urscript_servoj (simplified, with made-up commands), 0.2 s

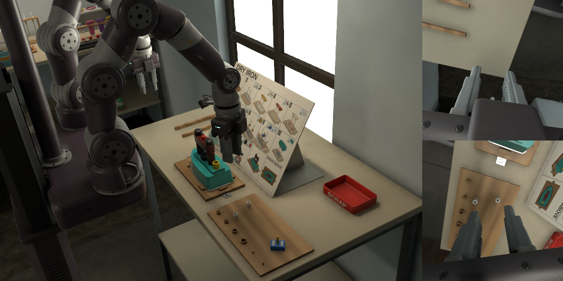R joints 6 5 22 117 0 36 57, 364 -221 1002, 1 -1 -100, 89 46 0, 33. L joints 24 -1 24 117 -1 40 -110, 329 308 1022, 0 1 -100, -100 -5 0, 33. Torso joints 714. Base. Camera -113 -1151 1664, 36 79 -51, 88 -46 -10
right: servoj([0.1022, 0.0839, 0.3755, 2.0439, -0.0085, 0.6313, 0.9921])
right: rq_move(166)
left: servoj([0.4102, -0.0241, 0.4205, 2.0403, -0.0170, 0.6955, -1.9130])
left: rq_move(166)
set_torso([0.714])
set_base([0.000, 0.000, 0.0000])

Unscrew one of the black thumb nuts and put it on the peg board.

right: servoj([-0.0605, 0.0703, 0.3478, 2.0285, 0.0075, 0.6913, 1.4651])
left: servoj([0.2535, -0.0426, 0.4141, 2.0499, 0.0052, 0.7126, -2.2270])
